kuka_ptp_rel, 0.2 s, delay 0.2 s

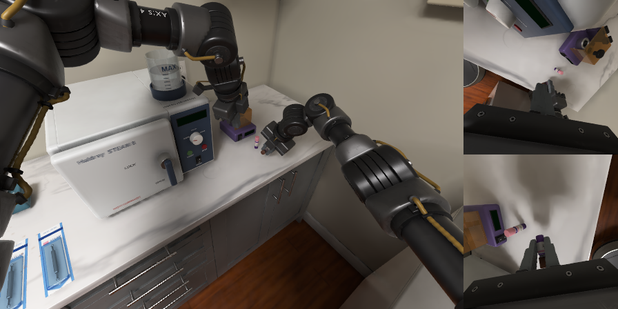R joints 74 -4 -41 29 -66 -39 -50, 742 -14 50, 33 32 -89, -49 -75 -44, 15. L joints 119 10 -120 82 -57 15 -125, 656 93 217, 32 -11 -94, 88 -32 34, 0. Torso joints 784. Camera 132 15 576, 72 13 -68, 17 -98 0

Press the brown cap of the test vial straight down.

R: PTP_REL {A1 -0.26, A2 0.36, A3 3.64, A4 -1.81, A5 -1.25, A6 0.95, A7 5.03}
R: GRIP(0.0)
